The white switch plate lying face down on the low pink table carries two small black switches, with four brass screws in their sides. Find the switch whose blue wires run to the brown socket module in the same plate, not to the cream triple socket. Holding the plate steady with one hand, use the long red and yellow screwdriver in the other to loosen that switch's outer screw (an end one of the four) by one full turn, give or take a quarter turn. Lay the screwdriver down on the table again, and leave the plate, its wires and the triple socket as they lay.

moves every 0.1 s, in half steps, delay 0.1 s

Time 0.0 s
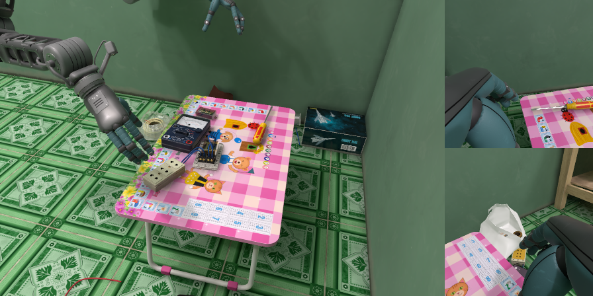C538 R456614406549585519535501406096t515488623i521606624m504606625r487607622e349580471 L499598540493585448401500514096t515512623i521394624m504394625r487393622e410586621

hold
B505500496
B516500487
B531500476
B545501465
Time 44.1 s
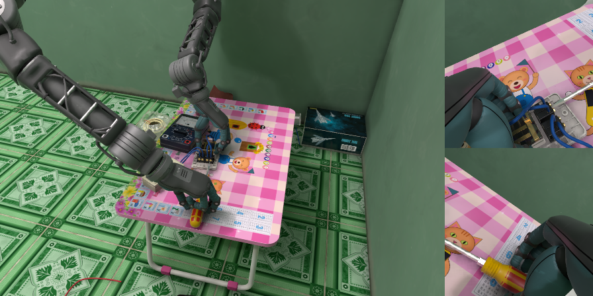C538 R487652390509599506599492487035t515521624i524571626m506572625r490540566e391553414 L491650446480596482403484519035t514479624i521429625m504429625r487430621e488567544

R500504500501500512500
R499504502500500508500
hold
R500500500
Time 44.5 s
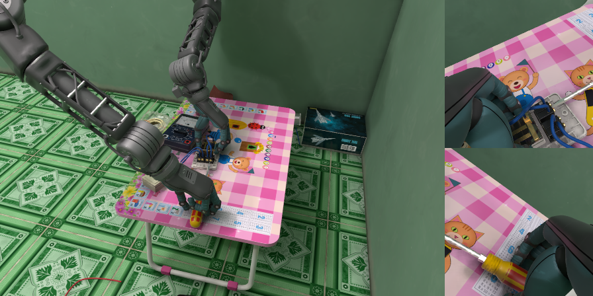C538 R487653390500600506599500486035t515521624i524571626m506572625r490540566e395550412 L491650446480596482403484519035t514479624i521429625m504429625r487430621e488567544

hold
hold
R500500500
R501500498502498499500
hold
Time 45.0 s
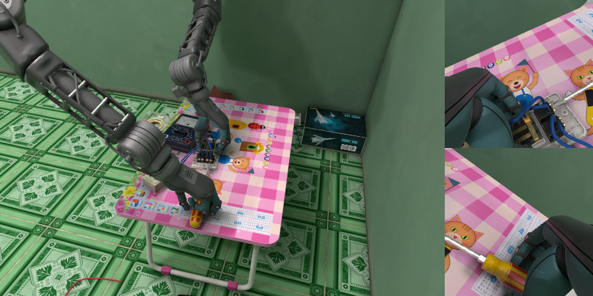C538 R487653390501600506599500486035t515521624i524571626m506572625r490540566e395550412 L491650446480596482403484519035t514479624i521429625m504429625r487430621e488567544

R499502498500496500500
hold
R500502500
hold
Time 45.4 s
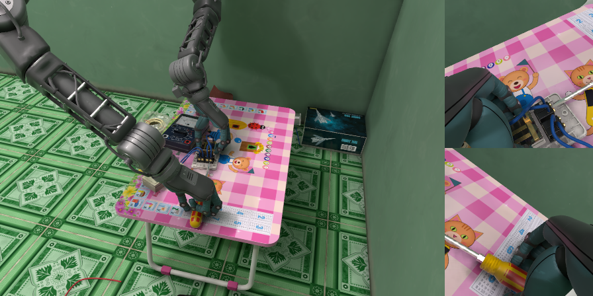C538 R487653389501600506599500489035t515521624i524571626m506572625r490540566e395551412 L491650446480596482403484519035t514479624i521429625m504429625r487430621e488567544

Rt500504500i500494500m500495500
hold
Rt500504500i500494500m500495500
Rt500504500i500494499m500495500
Ri500494499m500495500
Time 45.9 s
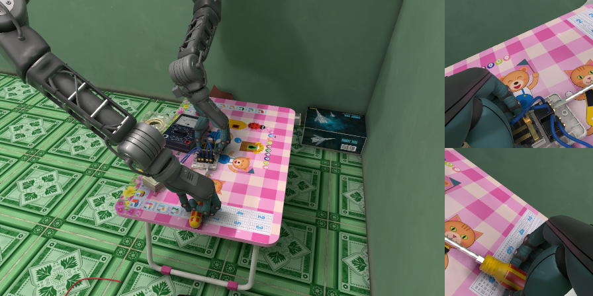C538 R487653389501600506599500489027t515525624i524566626m506567625r490540566e396551412 L491650446480596482403484519035t514479624i521429625m504429625r487430621e488567544

Rt500499500i500499500m500495500
Rt500504499i499498499m500499499
Rt501514497i499494498m500496498r500500498
Rt502523494i499490497m500493497r500500497
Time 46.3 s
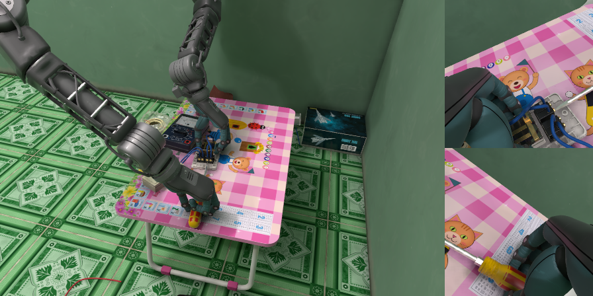C538 R487653389501600506599500489025t515524624i524563625m506563626r490540566e396551412 L491650446480596482403484519035t514479624i521429625m504429625r487430621e488567544

Rt502523493i499489497m500491496
Rt502523493i498488497m500489496r500500497
Ri498487496r500500497
hold
